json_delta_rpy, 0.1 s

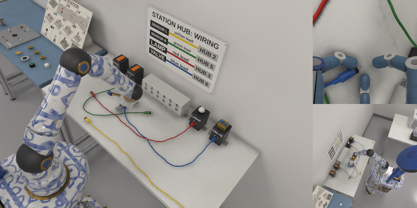R 564 133 10, 22 54 -81, 95 5 30, 29, tips 0 -22 132, 19 11 132, -20 12 133. Base. Camera -17 -563 970, 53 43 -73, 68 -73 6

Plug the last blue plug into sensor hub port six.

{"arm": {"position": {"x": -3.5, "y": -3.3, "z": -0.4}, "rotation": {"roll": 0.0, "pitch": 0.0, "yaw": -2.0}}}
